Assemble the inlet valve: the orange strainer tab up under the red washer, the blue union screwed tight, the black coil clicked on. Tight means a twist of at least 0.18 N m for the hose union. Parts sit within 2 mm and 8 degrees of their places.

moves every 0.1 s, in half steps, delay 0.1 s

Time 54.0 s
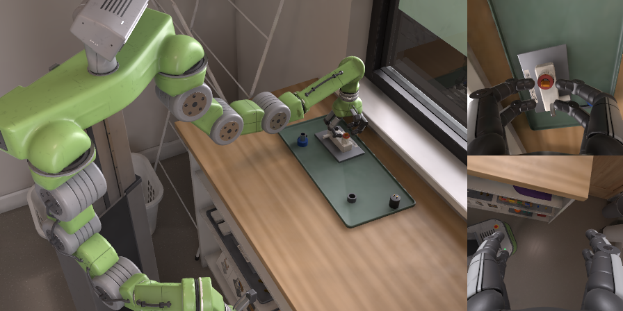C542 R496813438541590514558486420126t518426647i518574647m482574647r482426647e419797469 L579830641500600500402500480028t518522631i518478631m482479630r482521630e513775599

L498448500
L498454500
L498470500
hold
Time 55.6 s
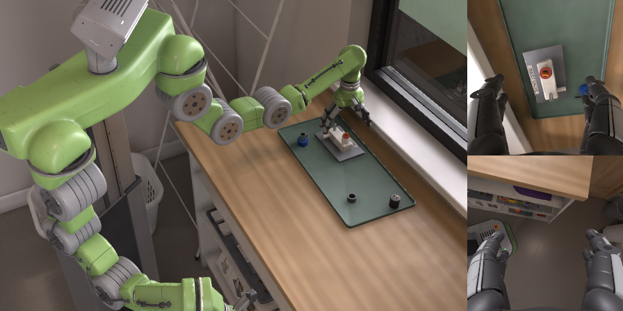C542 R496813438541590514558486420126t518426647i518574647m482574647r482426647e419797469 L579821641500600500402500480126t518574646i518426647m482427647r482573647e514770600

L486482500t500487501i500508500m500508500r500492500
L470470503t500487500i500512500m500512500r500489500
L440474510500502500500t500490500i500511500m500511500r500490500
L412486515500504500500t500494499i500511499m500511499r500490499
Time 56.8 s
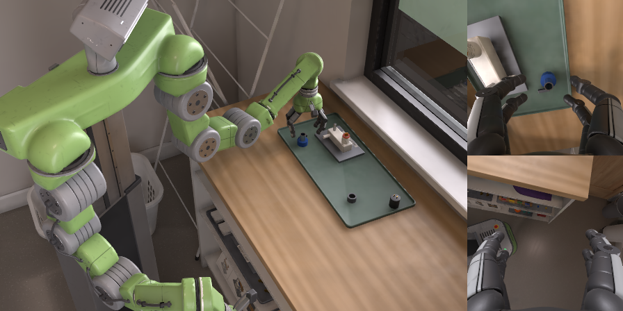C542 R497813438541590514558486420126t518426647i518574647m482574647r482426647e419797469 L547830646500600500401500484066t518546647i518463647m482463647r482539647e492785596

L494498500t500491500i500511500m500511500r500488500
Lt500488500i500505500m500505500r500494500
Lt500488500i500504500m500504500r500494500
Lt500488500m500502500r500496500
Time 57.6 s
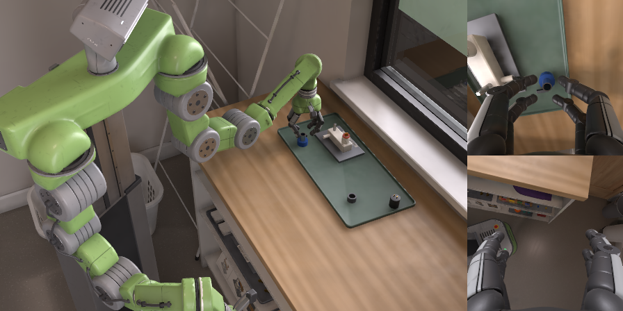C542 R496813438541590514558486420126t518426647i518574647m482574647r482426647e419797469 L546831646500600500401500484031t518527646i518480645m482480645r482521646e491786595

L490534506t500501501i500494502m500495502r500506502
L490546506500500498500t500500501m500496501
L496546502t500501501
L498538500r500502500
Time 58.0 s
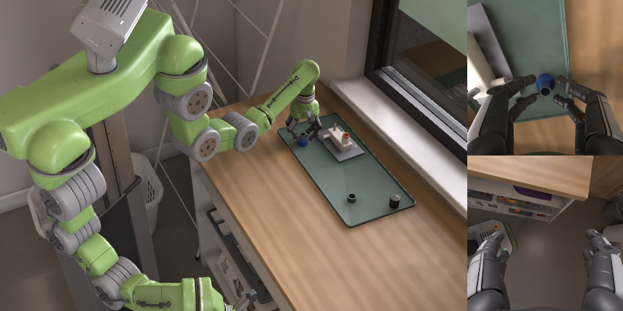C542 R496813438541590514558486420126t518426647i518574647m482574647r482426647e419797469 L545838647500600500401500484031t518525647i518477647m482478646r482523647e490788595

L498526498
L496512498
hold
hold
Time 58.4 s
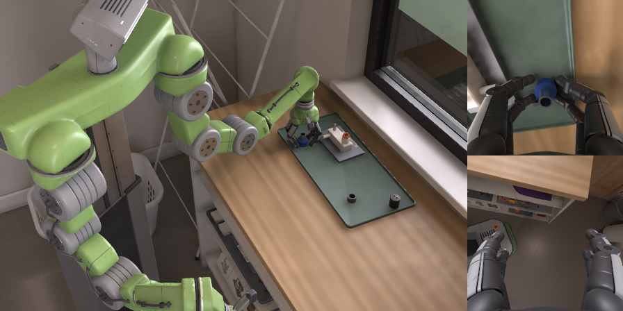C542 R496813438541590514558486420126t518426647i518574647m482574647r482426647e419797469 L545843647500600500401500484032t518524647i518476647m482476646r482524647e490791595

Lt500497500i500503500m500502500r500497500
Lt500495500i500505500m500505500r500495500
L498500500t500495500i500505500
Lt500495500i500505500m500505500r500495500
Lt500499500i500502500m500501500r500498500
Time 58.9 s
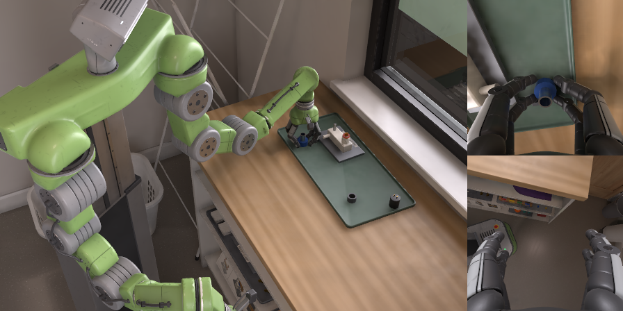C542 R496813438541590514558486420126t518426647i518574647m482574647r482426647e419797469 L545843647500600500401500484024t518520647i518480647m482480646r482520647e490791595

Lt500489496i500516494m500515494r500484494
Lt500479490i500530485m500529486r500470485
Lr500472486
L498494500t500485493i500524488m500522490r500476488
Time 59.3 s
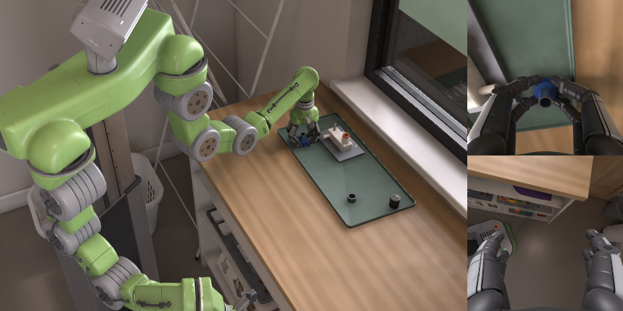C542 R496813438541590514558486420126t518426647i518574647m482574647r482426647e419797469 L545843647500600500401500484012t519514645i518486645m482486645r482515645e490791595

L498474500t499487495i500522490m500520491r500478490
L498450498500498500500t499488495i500521490m500519491
L506424496500482500500t499488495i500520491m500519492
L514412490500462500500r500479491
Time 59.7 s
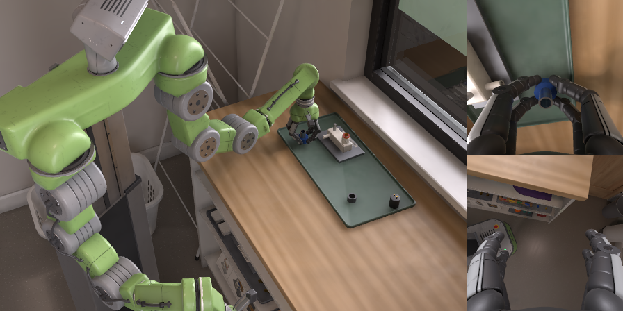C542 R496813438541590514558486420126t518426647i518574647m482574647r482426647e419797469 L545839647500600500401500484010t520513645i518487645m482487645r482515645e490789595

L528430485500436500500i500521490m500519491r500478490
L537458479498416500500
L543478477498406500500t499489495i500519491m500518492r500480491
L543484479500402500500i500518492m500517493r500481492e526474499
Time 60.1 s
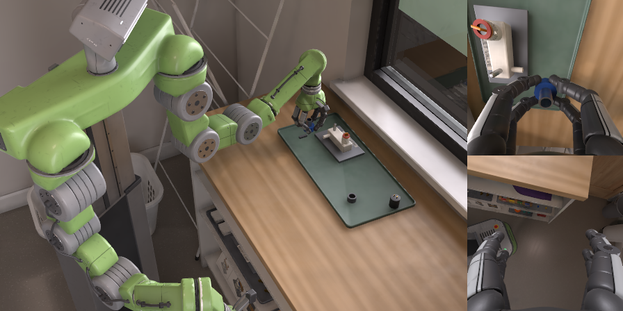C542 R496813438541590514558486420126t518426647i518574647m482574647r482426647e419797469 L550826645500600500412500453011t520513645i518487645m482487645r482515645e494780595

L541488477500402500500t499490495i501517492m501516493
L539488477500404500500t499490496i501517493r501482492
L541486477500404498500i501517493m501515493r501482492
L541486477500404498500i501518492m501516493r501481491
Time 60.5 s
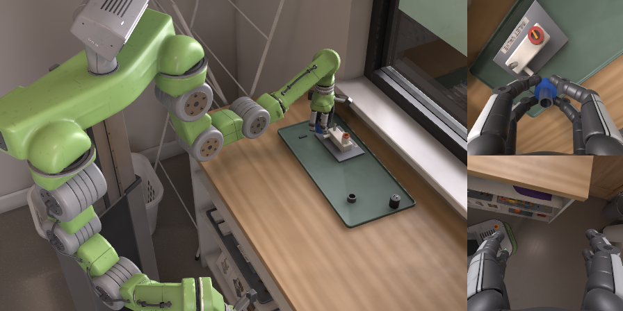C542 R496813438541590514558486420126t518426647i518574647m482574647r482426647e419797469 L560823640499600500469500405011t520513645i518486645m482487645r482515645e499774595

L541488477500402498500i501517492m501516493r501482492
L541488477500404500500i501517493m501515494e528472497
L541488479500408500500t498491496i501516493m501515494r501483493e528476497
L537488481500416500500i501516493m501514494r501483493
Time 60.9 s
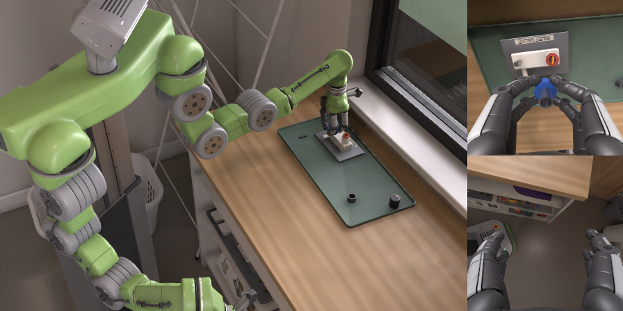C542 R496813438541590514558486420126t518426647i518574647m482574647r482426647e419797469 L569821635500600500537500407011t520513645i518486645m482487645r482515645e504767594

L526490485500434498500i501515493m501514494r501484493
L516492488500454498500i501515493m501514494r501484493
L508494492500474498500i501516493m501515494r501483493
Li501516493m501515493r501482492
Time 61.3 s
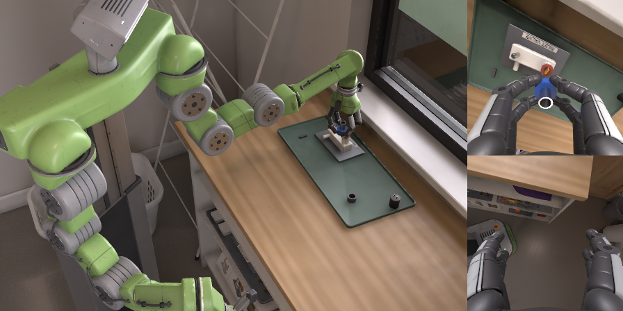C542 R496813438541590514558486420126t518426647i518574647m482574647r482426647e419797469 L575819632500600499576500435011t519514645i518486645m482486645r482515645e509763594

hold
hold
L506500512t499490496i501517493m501516493r501482492
L515502524502500500500i501517493m501516493r501481492
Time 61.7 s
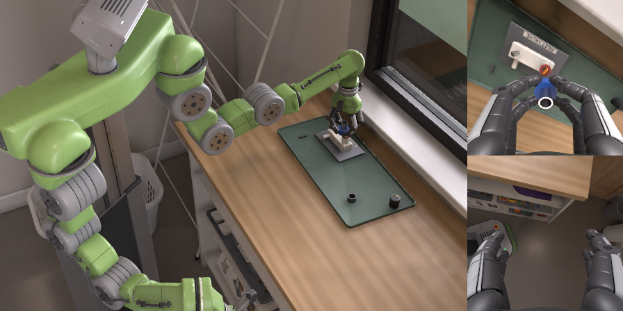C542 R496813438541590514558486420126t518426647i518574647m482574647r482426647e419797469 L576819632500600499578499438011t519514645i518486645m482486645r482515645e509762594

L517506527i501517493m501516493r501481492
L510514516i501517492m501516493r501481492
L504518506i501517492m501516493r501482492
L498520502i501516493m501515494r501482492
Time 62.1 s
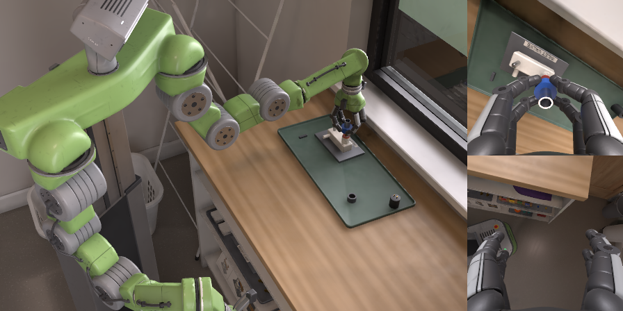C542 R496813438541590514558486420126t518426647i518574647m482574647r482426647e419797469 L579821636500600500579500438011t519514645i518486645m482486645r482515645e513761597

L496520500i501516494m501515494r501482493
L496520498i501516494m501515494r501483493
L498518498i501516493m501515494r501483493
L498518500t499491496i501515493m501515494r501483493
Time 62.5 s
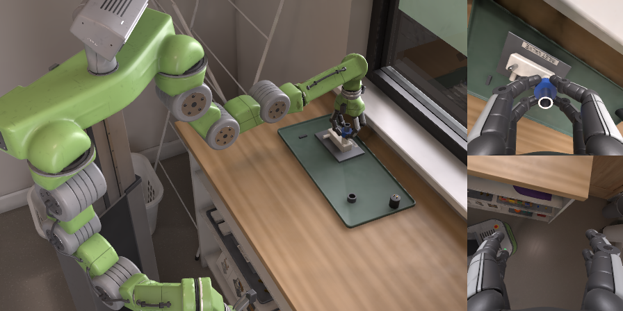C542 R496813438541590514558486420126t518426647i518574647m482574647r482426647e419797469 L579826636500600500578500438011t519514645i518486645m482486645r482515645e513763597

Li501515493m501514494r501484493
L498502500t499492497i501514494m501514495r501484494
Li501514494m501514494r501484493
Lt499491497i501515494m501515494r501483493
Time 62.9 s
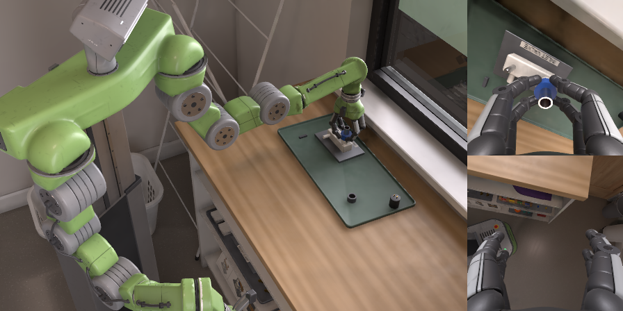C542 R496813438541590514558486420126t518426647i518574647m482574647r482426647e419797469 L579828636500600500578500438011t519514645i518486645m482486645r482515645e513764597

L498500500500508500500t499491496i501515494m501514494r501484493
L498500500500546500500i502514494m502514494r501484493
Re500498500 L500500500500588500500t499493497i502513495m502513495r502485494e502518500
L500500500500612500500i502513495m502512495r502486494
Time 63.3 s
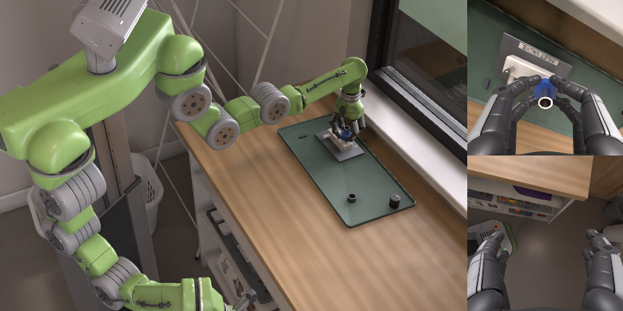C542 R496813438541590514558486420126t518426647i518574647m482574647r482426647e419797469 L579828636500600500575500434011t519514645i518486645m482486645r482515645e513764597

L500500500500618500500i502513494m502513495r502485494
L500500500500620500500i502513494m502513495r502485494
L500500498500620500500t499492497i502514494m502514495r502484494
L498500498500620500500t499491496i502515494m502514494r502483493
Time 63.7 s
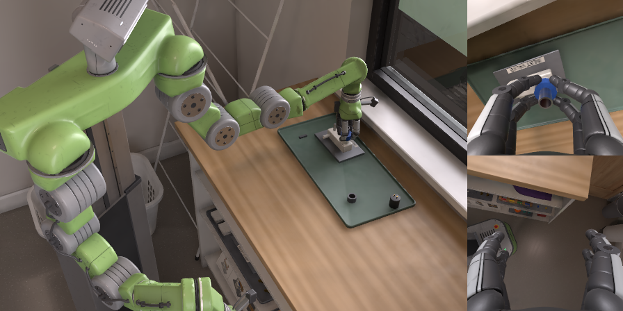C542 R496813438541590514558486420126t518426647i518574647m482574647r482426647e419797469 L579828636500600500498500400011t519514645i518486645m482486645r482515645e513768597

Re500498500 L498500498500620500500i502515493m502515493r502482492e502522500
L498500498500620500500i502515493m502515493r502483492
L498500498500618500500i502515493m502515494r502482492
L498500498500618500500t499489496i502517493m502516493r502481492
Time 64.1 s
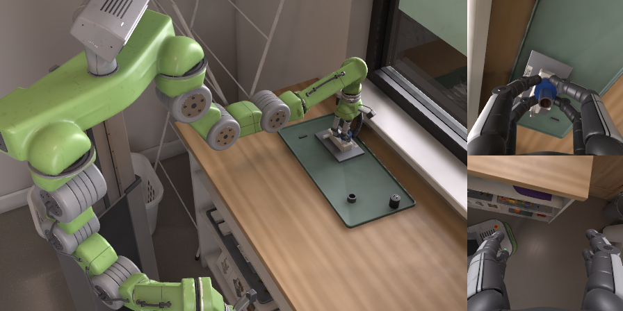C542 R496813438541590514558486420126t518426647i518574647m482574647r482426647e419797469 L579828636500600500424500435011t519514645i518487645m482486645r482515645e513772597

L498500498500618500500t499488495i502518492m502518492r502479490
L496500498500618500500i502519492m502518492r502479491
L496500498500618500500i502518492m502518492r502480491
L496500500500618500500t499490495i502518492m502517492r502480491
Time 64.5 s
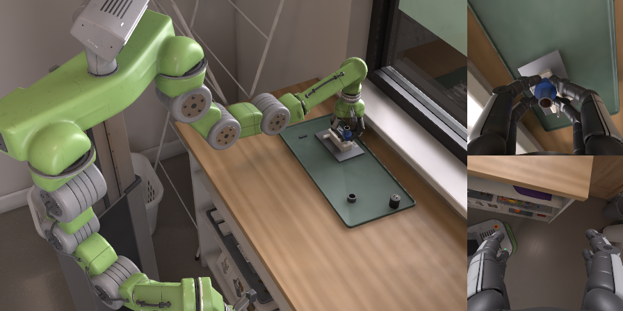C542 R496813438541590514558486420126t518426647i518574647m482574647r482426647e419797469 L579828636500600500401500512011t519513645i518487645m482486645r482515645e513774597

L496498500500618500500t498490496i502517493m502516493r502481492
L496500500500618500500i502516493m502516493r502482492
L496500500502618500500i502517493m502516493r502481492
L496498500502618500500i502517493m502516493r502481492
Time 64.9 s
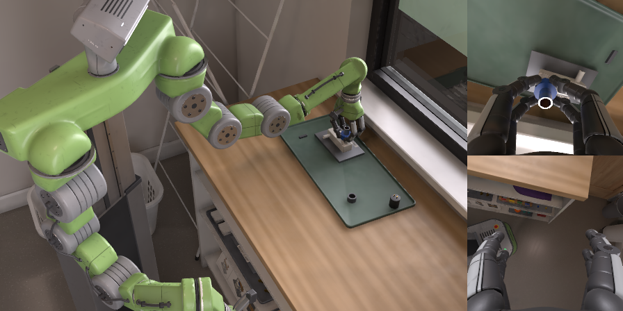C542 R496813438541590514558486420126t518426647i518574647m482574647r482426647e419797469 L579828636500600500435500576011t519513645i518486645m482486645r482515645e513776597

L496500500500618500500t499490496i502517493m502516493r502482492
L496500500500618500500i502516493m502516493r502482492
L496498500500618500500t499491496i502516493m502515494r502482492
L498500500502618500500i502516493m502515494r502482492
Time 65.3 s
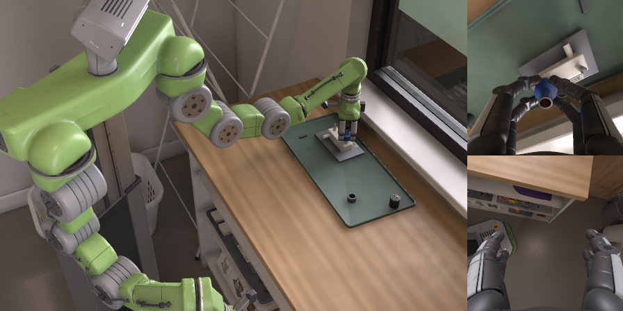C542 R496813438541590514558486420126t518426647i518574647m482574647r482426647e419797469 L579829636500600500522500597011t519514645i518486645m482486645r482515645e513778597

L498500502500618500500i502515493m502515494r502482492
L498498502500618500500i502516493m502515493r502483492
L498500502500610500500t499490496i502517493m502516493r502482492
L498498500502570500500i502517493m502516493r502481492
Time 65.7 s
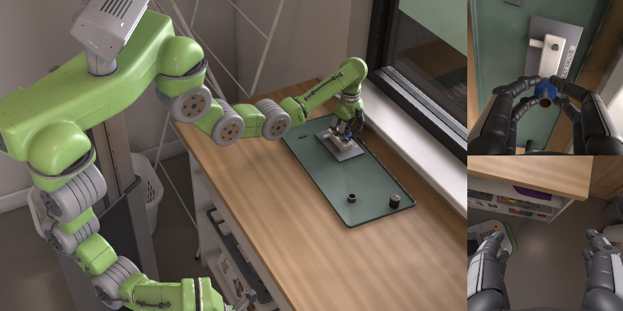C542 R496813438541590514558486420126t518426647i518574647m482574647r482426647e419797469 L579829636500600500587500549011t519513645i518486645m482486645r482515645e514779598

L498498500500528500500i502517493m502517493r502481492
Li502517492m502517493r502481492
L496498502500500498500i502517493m502516493r502482492
Lt499491496i502516493m502516493r502482492
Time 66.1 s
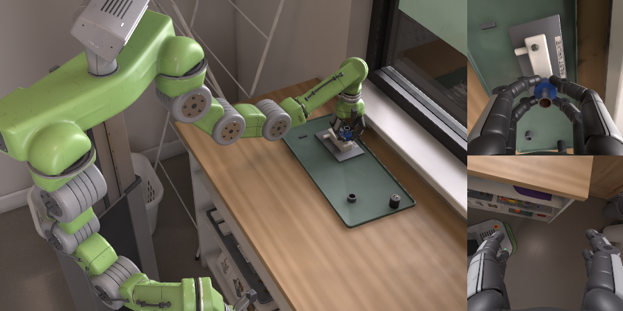C542 R496813438541590514558486420126t518426647i518574647m482574647r482426647e419797469 L579829636500600500598500519011t519513645i518486645m482486645r482515645e514780598

Li502516493m502516493r502482492
Lt499493497i502512495m502512495r502487495
Lt500498500i501504499m501504499r501495499
L498498500t500501500i500499500m500499500r500501500
Lt500501500i500499500m500499500r500501500
Lt500502500i500498500m500498500r500502500
Lt500502500i500498500m500498500r500502500
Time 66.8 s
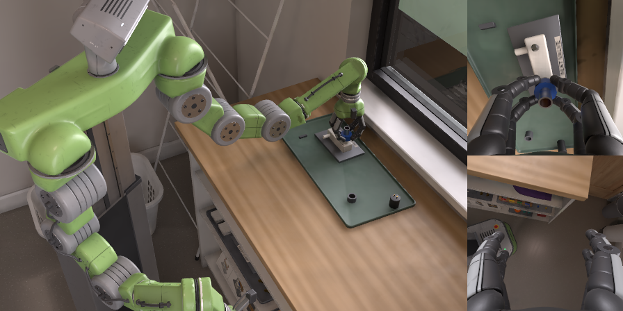C542 R496813438541590514558486420126t518426647i518574647m482574647r482426647e419797469 L579828636500600500598500519014t519515646i518485646m482485645r482516646e514780597

Lt500504500i500497500m500497500r500503500
Li500497500m500497500
L496498500500500500500
Li500499500r500500499
L498498500500492500500t499501500i500498500r500501500
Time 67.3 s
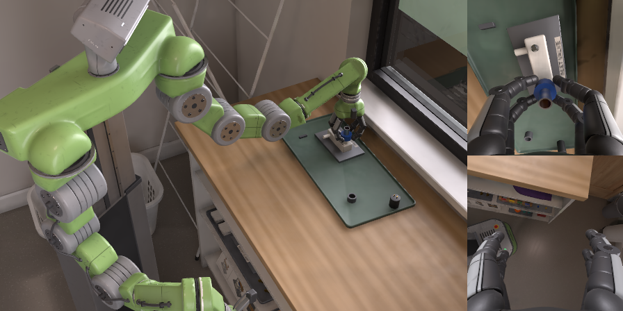C542 R496813438541590514558486420126t518426647i518574647m482574647r482426647e419797469 L579829636500600500598500519022t519519645i518481646m482480645r482520646e514780597

L498498498500454500500t499502501m500499501
L498496498500412500500
L496498498500388500500t500502501i500498501m500498501r500502501
L496496500500382500500
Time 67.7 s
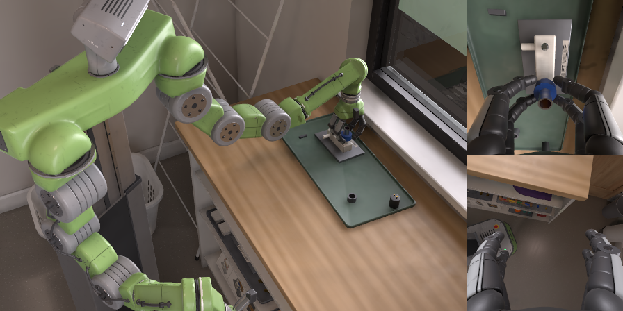C542 R496813438541590514558486420126t518426647i518574647m482574647r482426647e419797469 L579829636500600500588500548025t518521646i518479646m482479646r482520646e514779597

L496498498500382500500t500501500
L498496498500382498500
L498498498500382500500
L498498498500382500500
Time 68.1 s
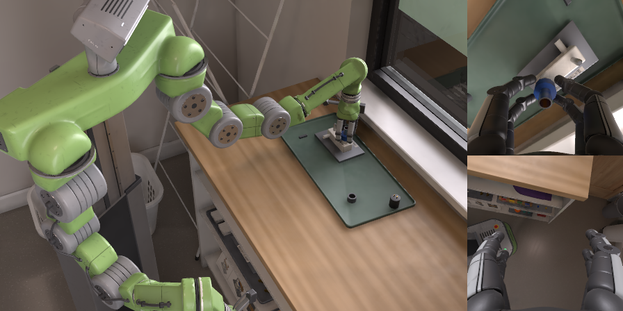C542 R496813438541590514558486420126t518426647i518574647m482574647r482426647e419797469 L579829636500600500523500597028t518522646i518478647m482478646r482522646e513777597

L498496500500382500500
L496498500500382498500
L496498500500384498500
L498498498500384500500
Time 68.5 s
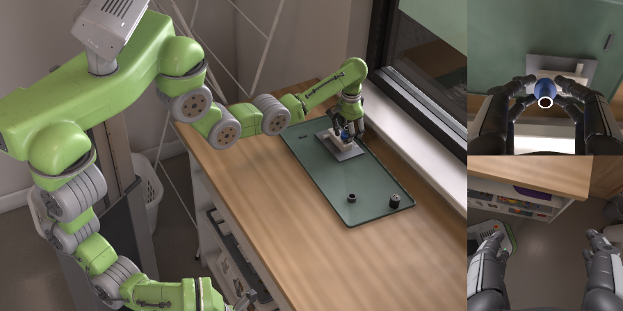C542 R496813438541590514558486420126t518426647i518574647m482574647r482426647e419797469 L579829636500600500443500582028t518522646i518478647m482478647r482522646e513774597

L498496500500382500500
L498498500500382500500
L496498500500382498500
L498498500500384498500
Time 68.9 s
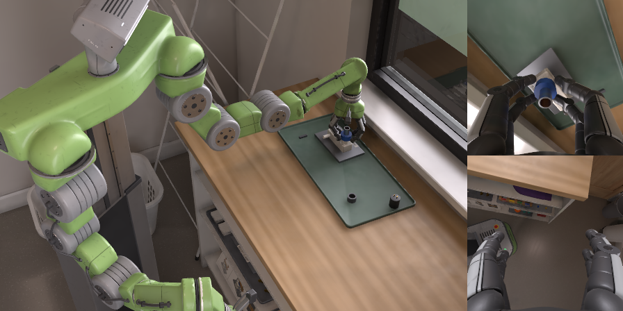C542 R496813438541590514558486420126t518426647i518574647m482574647r482426647e419797469 L579829636500600501403500524028t518522646i518478647m482478647r482522646e513770597

L498498500500384498500
L498496500500382500500
L496496498500382500500
L498496500500382498500
